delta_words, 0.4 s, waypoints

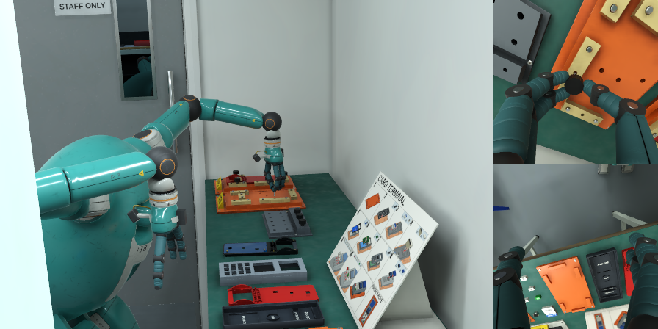R -190 549 1246, 0 100 1, 17 -1 99, 126, tips 0 -75 146, 12 74 147, -12 74 147. L 77 639 2130, 2 100 -2, -50 3 87, 14, tips 0 16 146, 12 -16 147, -12 -14 146. Base. Camera 720, -1 25 97, 100 4 0

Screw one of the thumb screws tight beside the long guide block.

L right 1 down 9 away 1 tipnear 1 tipright 1 close 14t500488495i500511496m500507498 B500500500
